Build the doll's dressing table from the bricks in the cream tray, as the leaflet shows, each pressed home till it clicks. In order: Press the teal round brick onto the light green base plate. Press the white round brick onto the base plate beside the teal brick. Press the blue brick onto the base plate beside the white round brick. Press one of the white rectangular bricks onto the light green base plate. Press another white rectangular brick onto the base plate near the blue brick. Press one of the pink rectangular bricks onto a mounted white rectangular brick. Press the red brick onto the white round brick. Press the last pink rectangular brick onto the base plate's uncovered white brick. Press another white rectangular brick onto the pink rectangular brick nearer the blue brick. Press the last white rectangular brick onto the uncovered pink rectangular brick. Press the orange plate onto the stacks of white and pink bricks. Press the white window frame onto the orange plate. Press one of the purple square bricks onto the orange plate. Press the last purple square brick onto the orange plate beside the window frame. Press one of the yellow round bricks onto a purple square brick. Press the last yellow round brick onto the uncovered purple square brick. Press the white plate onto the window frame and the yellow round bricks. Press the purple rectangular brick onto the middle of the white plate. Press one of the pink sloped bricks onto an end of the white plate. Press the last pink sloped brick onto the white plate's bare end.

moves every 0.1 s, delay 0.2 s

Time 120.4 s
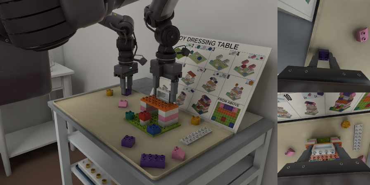C520 R523581462500600500562500422074e519483392 L487599521500600500439500421031e422496500

R498467496500501500500 L506478486500502500500
R495457490500505500500 L512474473500504500500
R487469479500513500500e506483481 L519474462501505500500
R477499465500523500500e516499475 L522479456501506501500e520489487
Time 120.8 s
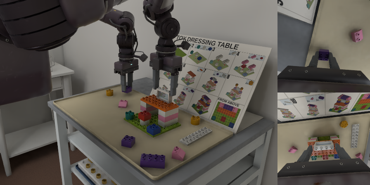C520 R522573462500600500562500421074e519479390 L488594519500600500438500421031e421493500

R472522456500529500500e522514473 L523484454500506501500e524491485
R470528454500531501500e521519474 L524485454499506500500
R468528455500531501500e517520477 L523486454499506500500
R468528455500531500500e515521478 L522485455500506500500
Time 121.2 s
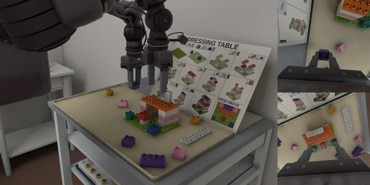C520 R514570448501600500535500406074e526477379 L497584501500600501432500427031e428487496

R468527455500530500500e512523482 L522486456500506500500
R470526457500529500500e509521486 L521488458500506500500
R476523465499525501500 L517494466500505500500
R483519476499517501500 L511500477500503500500
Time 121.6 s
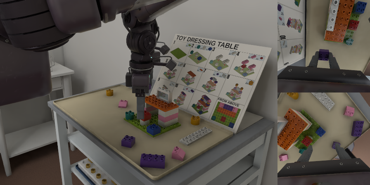C520 R500583429500600501489501401074e533485368 L508578481500600500425500433031e437484488

R490513488500509500500 L505504487
R496506496 L501504496499501499500
R498501499 L499502500
hold
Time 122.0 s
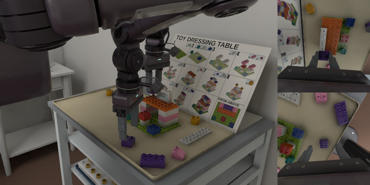C520 R493591417500600500462500407074e535492365 L514577470499600501422500437031e444485482

hold
hold
hold
hold
R499500501 L498500500
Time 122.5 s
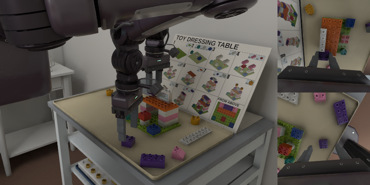C520 R493592417500600500462500407074e535492365 L514578470500600500422500438031e444485483

L497500500501500500500
hold
R499499500
hold
hold
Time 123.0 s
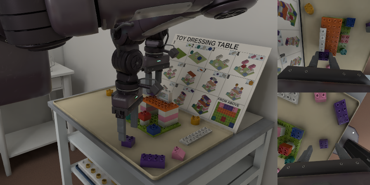C520 R493592418500600500462500407074e535492366 L513578470500600500422500438031e443485483

R499507500 L500501499
R499515500 L501502498500499500500
R499516500 L500503498
R499512500 L499502499
R499507500 L499502499
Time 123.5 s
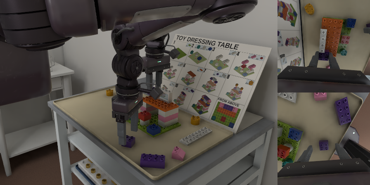C520 R493596418500600500462500407074e534494366 L514579470500600500422500437031e444486482

L499502499
L499502499
L499502499
L499504499
